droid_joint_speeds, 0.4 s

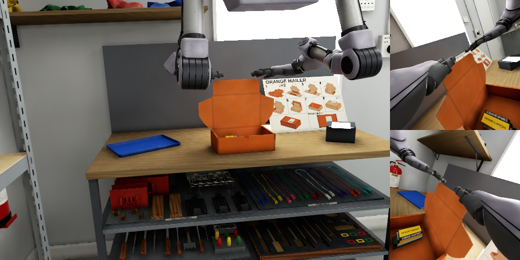R joints -25 6 131 53 -62 -37, 338 -126 1054, 17 45 -88, 72 55 42, 29, tips 56 104 74, 30 143 97, 5 153 102, -20 145 97, -44 120 88. L joints -24 4 131 53 -64 -38, 343 118 1055, 16 -46 -88, -71 56 -42, 29, tips 55 -104 74, 30 -143 97, 5 -153 102, -20 -145 98, -44 -122 85. Torso joints 666. Base. Camera -982 366 1214, 97 -12 -23, -13 -99 -4

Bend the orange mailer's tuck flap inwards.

[-0.04, -0.21, -0.15, 0.03, 0.09, -0.38, 0.71, 0.000, 0.000, 0.000, 0.000, 0.000, 0.000, 0.000, 0.000, 0.000, 0.000, 0.000, 0.000, 0.000, 0.000, 0.000, -0.07, -0.19, -0.14, 0.03, 0.11, -0.38, 0.70, 0.000, 0.000, 0.000, 0.000, 0.000, 0.000, 0.000, 0.000, 0.000, 0.000, 0.000, 0.000, 0.000, 0.000, 0.000, 0.000, 0.000, 0.000, 0.000]
